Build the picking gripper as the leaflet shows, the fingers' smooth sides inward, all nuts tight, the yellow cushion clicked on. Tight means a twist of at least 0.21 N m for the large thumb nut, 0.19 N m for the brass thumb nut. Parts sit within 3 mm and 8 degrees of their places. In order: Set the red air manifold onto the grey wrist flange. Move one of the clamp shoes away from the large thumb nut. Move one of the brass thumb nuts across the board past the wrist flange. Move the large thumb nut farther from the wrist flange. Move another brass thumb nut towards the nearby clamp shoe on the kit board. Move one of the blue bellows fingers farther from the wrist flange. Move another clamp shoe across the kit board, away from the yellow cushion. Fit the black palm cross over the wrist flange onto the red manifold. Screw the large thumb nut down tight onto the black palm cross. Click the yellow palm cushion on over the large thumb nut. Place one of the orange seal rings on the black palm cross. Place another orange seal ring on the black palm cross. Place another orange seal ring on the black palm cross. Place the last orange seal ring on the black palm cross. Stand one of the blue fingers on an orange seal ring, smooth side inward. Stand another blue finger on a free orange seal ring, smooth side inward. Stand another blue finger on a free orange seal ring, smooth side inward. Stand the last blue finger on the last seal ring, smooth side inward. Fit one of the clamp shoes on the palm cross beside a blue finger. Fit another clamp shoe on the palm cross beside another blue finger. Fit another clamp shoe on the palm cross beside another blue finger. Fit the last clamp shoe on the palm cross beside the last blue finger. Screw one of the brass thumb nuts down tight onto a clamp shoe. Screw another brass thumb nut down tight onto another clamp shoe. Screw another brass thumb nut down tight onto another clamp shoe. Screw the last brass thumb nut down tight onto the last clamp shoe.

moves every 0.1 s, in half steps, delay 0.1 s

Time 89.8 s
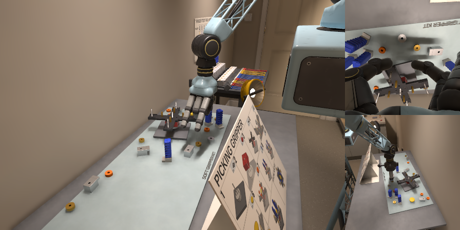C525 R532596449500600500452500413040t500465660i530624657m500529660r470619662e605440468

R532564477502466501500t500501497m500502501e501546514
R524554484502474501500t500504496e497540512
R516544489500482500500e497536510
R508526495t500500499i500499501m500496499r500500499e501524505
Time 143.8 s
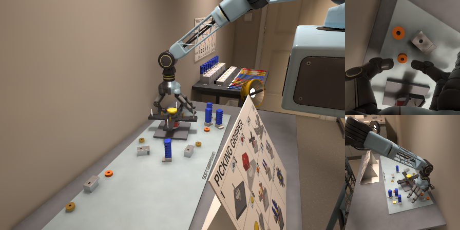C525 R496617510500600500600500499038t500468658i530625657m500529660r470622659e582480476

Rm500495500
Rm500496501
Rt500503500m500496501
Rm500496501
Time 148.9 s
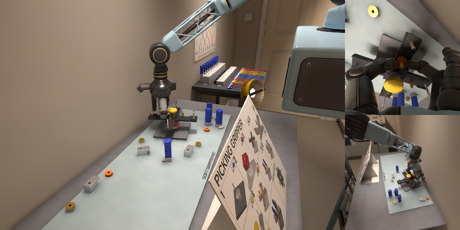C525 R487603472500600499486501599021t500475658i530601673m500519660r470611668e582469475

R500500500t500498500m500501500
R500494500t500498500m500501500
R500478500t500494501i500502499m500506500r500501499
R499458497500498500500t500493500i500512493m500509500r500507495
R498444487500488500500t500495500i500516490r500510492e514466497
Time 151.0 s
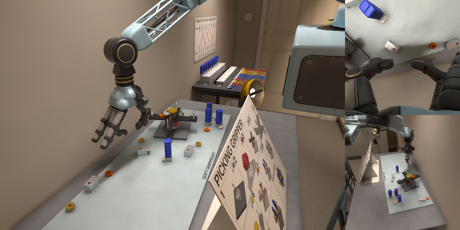C525 R460593418501600500435501424038t500468658i530623658m500529660r470623659e546466468

R441538430501404503500e417534467
R447540436501412503500e424534464
R453540442502422501500e432532466
R464540455502440501500e447532471
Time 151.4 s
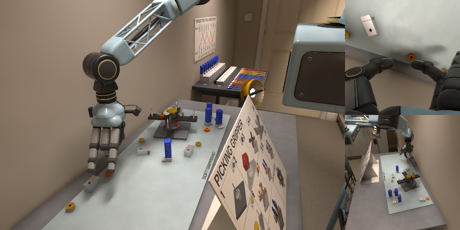C525 R448601404501600500497500400038t500468658i530623658m500529660r470623659e528473461

R475534471501458503500e463524480
R490536485499480502500e483528490
R495524497499494502500
R501520498
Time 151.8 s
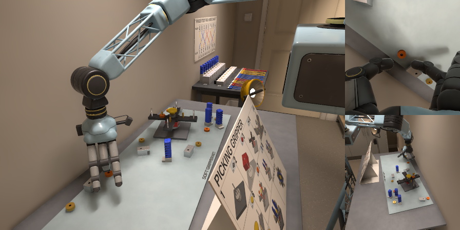C525 R442609398500600501530500404038t500468658i530623658m500529660r470623659e520479457

R500504500
R501500498500500500500
R500500500
hold
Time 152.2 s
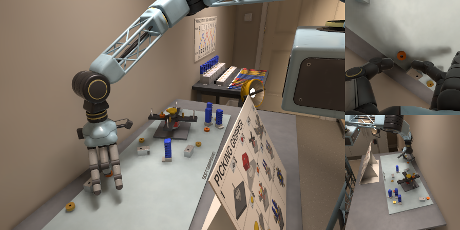C525 R442611397500600500530500405038t500468658i530623658m500529660r470623659e519481457

R500502500
R500518500
R499538502
R496550502e494540494
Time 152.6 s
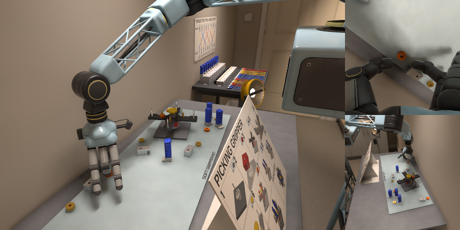C525 R442613397500600500530500405038t500468658i530623658m500529660r470623659e519481456

R495548504t500502500m500499500r500502498
R499532502t500505500m500496500
Rt500505500
Rm500496501
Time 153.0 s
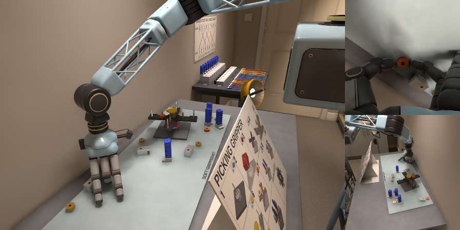C525 R441621398501600500530500405034t500470657i530623658m500528659r470622659e517488455

Rm500496501
Rt500502501m500496501
Rt500503501m500496501
Rm500496501
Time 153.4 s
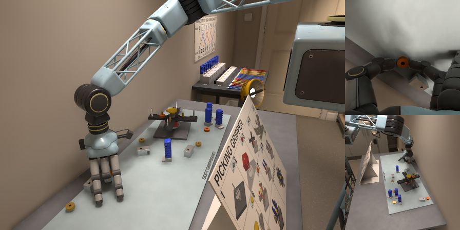C525 R441621398500600501530500405026t500473657i530623658m500523659r470622659e517487455

Rt500504501m500496501
Rt500504500m500496500
Rt500500499i500501499m500499499r500502498
Rt500501499i500498502m500496498r500499501
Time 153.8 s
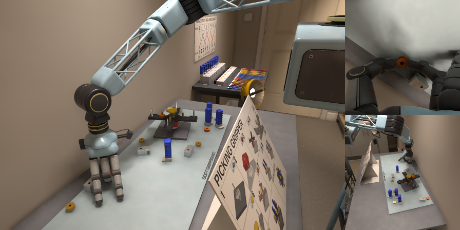C525 R441621398500600501530501405021t500476658i530623658m500520660r470622659e517487455

R503504499i500494505r500495504
R503486499t500502500i500492506m500496499r500493506
R502464501i500492507m500496499r500492506e508476510
R507444511501498503500t500503499i500494504r500493505
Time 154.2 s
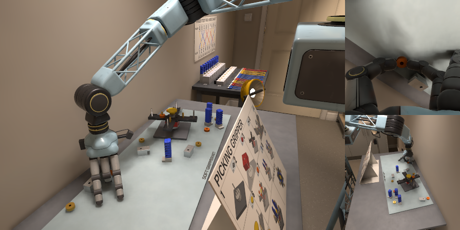C525 R442621398500600500530500405020t500475657i530618663m500519659r470619662e518487455

R518436520500494500500m500496499r500494504
R534428537500488500500t500504499i500497502r500493504e548442529
R550432553500482500500i500494504r500493504e568444534
R563432570500476500500i500493504m500495499r500494504e586436539
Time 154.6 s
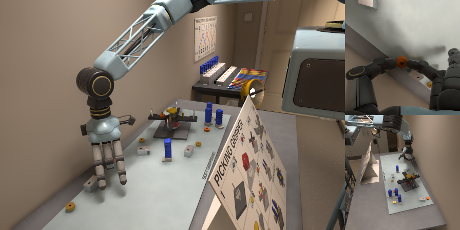C525 R445608402500600500534500406019t500476658i530611668m500519659r470610669e524477459

R572438578499474497500i500496502m500495498r500494504e594438538
R573436581499472497500i500497501e602434535
R576448583500472500500i500496502r500498501e602444528
R575458585500472500500e602452524
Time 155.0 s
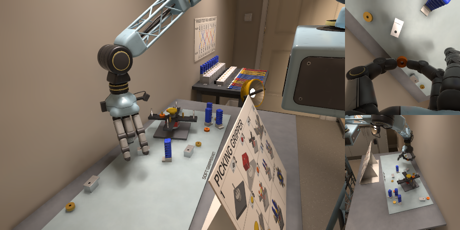C525 R459595417500600500550500414019t500476658i530604672m500519660r470602673e543464467

R576468583501472498500e598460519
R575480582501472498500e597468516
R575488582501472498500e591478512
R575494582500474500500e593482509
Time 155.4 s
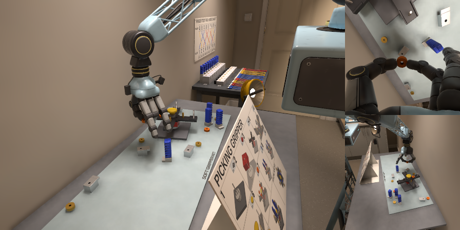C525 R475588434499600500567501426019t500476658i530601673m500519660r470602673e564455471

R575500582500474500500e587486506
R570506574501476498500e575492503
R559508565501478498500e566498502
R544510547500484500500
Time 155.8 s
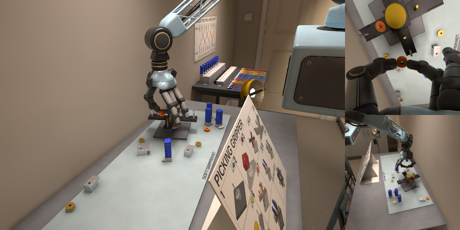C525 R490587450499600500580501440019t500476658i530601673m500519660r470602673e582452473

R531508535500490500500
R516506516501494498500
hold
R500500500
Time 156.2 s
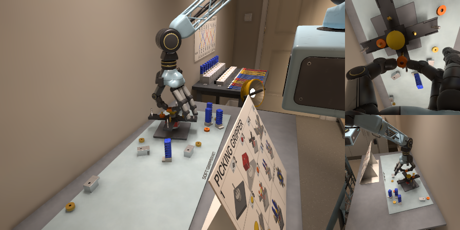C525 R497589457500600500585500447019t500476658i530601673m500519660r470602673e589453473

hold
hold
hold
R498510499
R498522496
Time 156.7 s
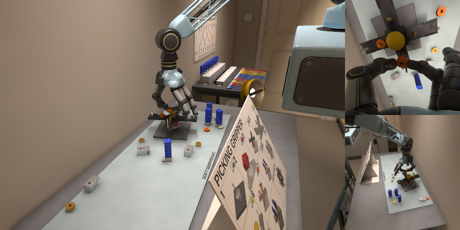C525 R497589457500600500585500447019t500476658i530601673m500519660r470602673e589452473

R497528493e494524506
R497526493
R499522497
R498518499
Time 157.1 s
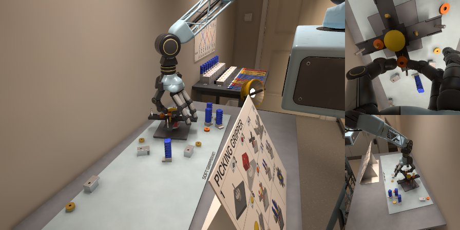C525 R496594457500600500585500447019t500476658i530601673m500519660r470602673e587456474

R498518499
R501518498
R500520500
R500520500e502520504
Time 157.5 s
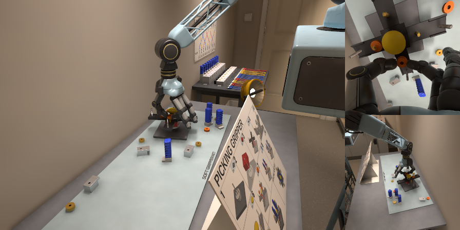C525 R496598457500600500585500447019t500476658i530601673m500519660r470602673e586459474

R500522500e502520504
R500520500
R498514499
hold
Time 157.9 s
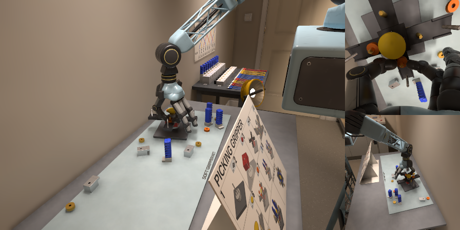C525 R496602457500600500585500447019t500476658i530601673m500519660r470602673e585462475

hold
R502500501t500502499i500499500m500496499r500499500
Rt500501500m500499500
Rt500499500i500501500m500501500r500501500
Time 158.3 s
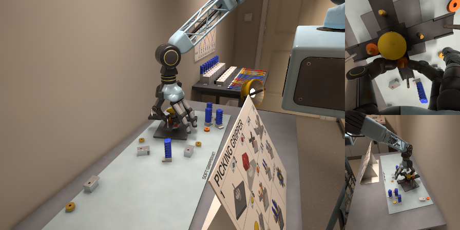C525 R496603457500600500585500447019t500476658i530600674m500519660r470601673e585463475

Ri500501500r500501500
R500500500t500499500
R500494500t500499500m500501500
R501476498t500496500m500503500
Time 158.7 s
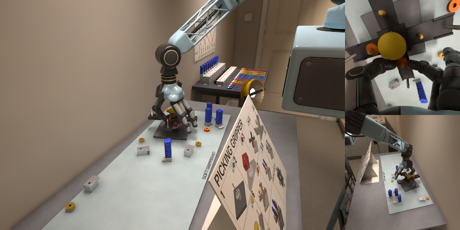C525 R496603457500600500585500447022t500475658i530601673m500520660r470602673e585462475

R501456498t500492501i500508496m500509500r500507495e516470496
R500440500t500493500i500515490r500514491
R502438501t500497500i500514490r500515490
R520448505500504500500i500512491m500502500r500514490
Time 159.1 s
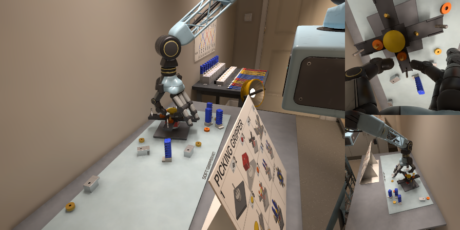C525 R496593457500600500585500447036t500468658i530611668m500528660r470612667e587457474

R542460511499510502500i500510492r500509492e553468490
R572476520499518502500i500507494r500506495e574476488
R591490527500524500500i500504496e587480487
R600504527498524499500r500502498e591484484
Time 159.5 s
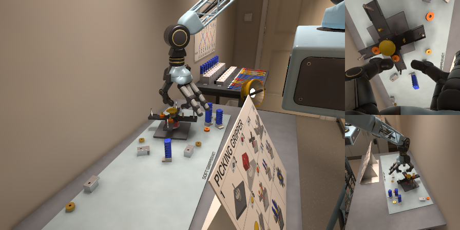C525 R507586459499600501580501440037t500468658i530623658m500529660r470624658e597449472

R603516526498524499500e585492483
R605530527500526500500r500501499e587502482
R599540526500526500500i500501500r500504496e579512484
R583552521500520500500e562526490
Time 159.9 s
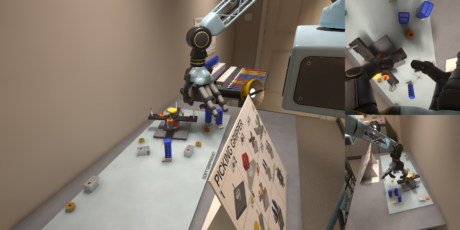C525 R528590465499600500567501426037t500469658i530624657m500529660r470622660e615447468

R560562517500514500500r500503497e536536498
R533568508r500504497e512548507
R511568502e495552513
R500560500r500502498e487550513
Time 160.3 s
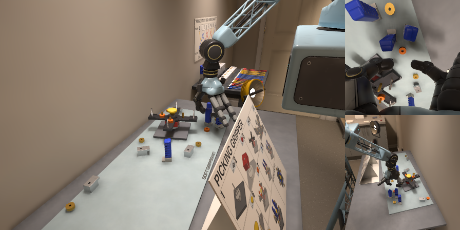C525 R538603468499600500561501421037t500469658i530625657m500529660r470624658e624454467

R498548499e489540510
R500526500e497524505
Re499508502
R500500500
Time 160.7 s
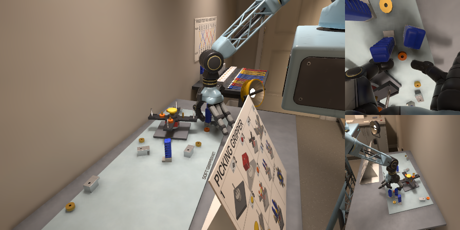C525 R538611468499600500561501421037t500469658i530625657m500529660r470625657e622463469

hold
R498502499
R499512497500502500500
R498522496
R495528497499500497500
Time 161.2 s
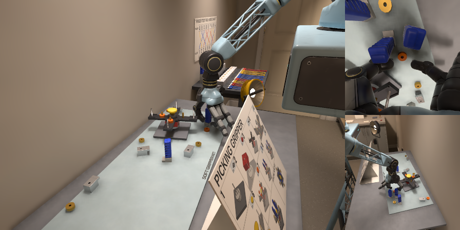C525 R538613467499600500560501420037t500469658i530625657m500529660r470625657e622463470

R495530497e489526507
R498536499e494532506
R503538499e495536504
R500524500
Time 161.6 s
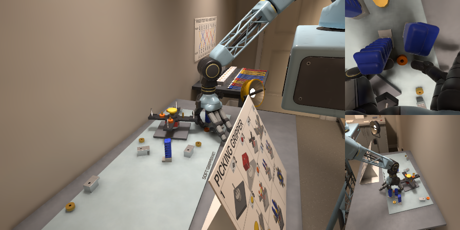C525 R538620467500600500561500421037t500469658i530625657m500529660r470625657e620469471

R498510499
Rt500501501m500500501
Rt500504501m500496501
hold
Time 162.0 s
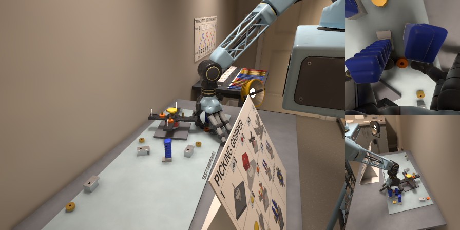C525 R538621467500600500561500421036t500469657i530625657m500528659r470625657e619471471

Rt500504500m500496501
Rt500503500m500496501
Rm500496501
Rt500503501m500496501
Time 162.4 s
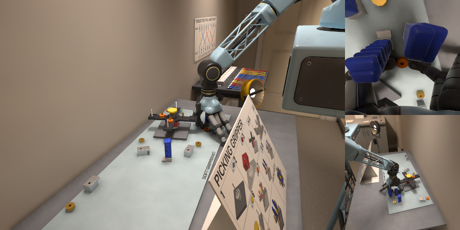C525 R538621467500600500561500421026t500473657i530625657m500523659r470625657e619471471

Rt500503501m500496501
Rt500503501m500496501
Rt500499500m500500501
Rt500501499i500498502m500498499r500496503
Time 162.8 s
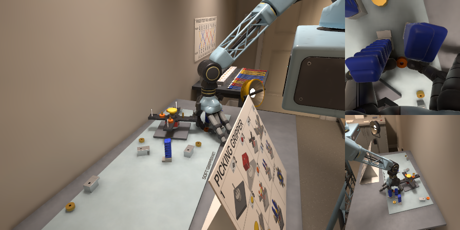C525 R537621467500600500561500421022t500475658i530625657m500520660r470625657e619471471

Ri500493506m500497498r500493506
R500502500t500503500i500491508m500496499r500493506
R500484500i500491507r500492506
R500462500i500493505r500492506
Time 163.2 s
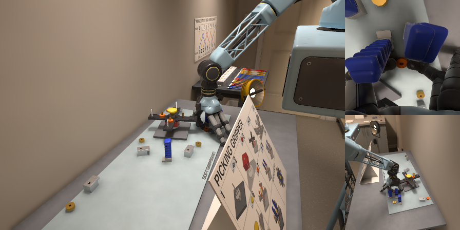C525 R538621467500600500561500421021t500475657i530618663m500519659r470618662e619471471

R500438500t500503499i500496503m500496499r500492506e512450491
R500424500r500492505e517442487
R500418500t500503499i500502498m500495499r500492505e514434485
R496416500500502500500e512430484
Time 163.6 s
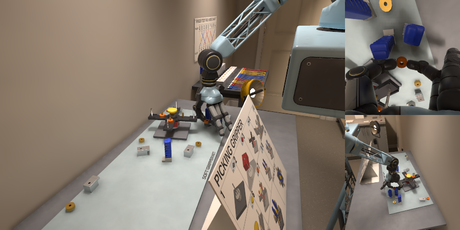C525 R538608467500600500561500420020t500475658i530609669m500519659r470608670e621462470

R487420499500508500500t500504499r500494503e506438485
R473428498498514499500e492450490
R454444498498524499500e475468499
R438460498498532499500e458486508
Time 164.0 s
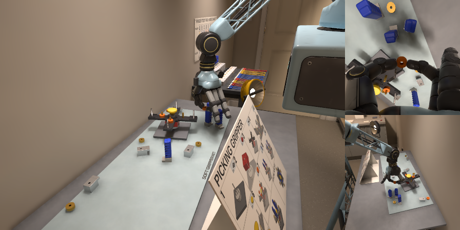C525 R534593467500600500555500416019t500476658i530605672m500519660r470601673e622449467

R434476498500534500500e451498513
R434486498500534500500e450506514
R435498496500536500500e449514516
R437502497499534502500
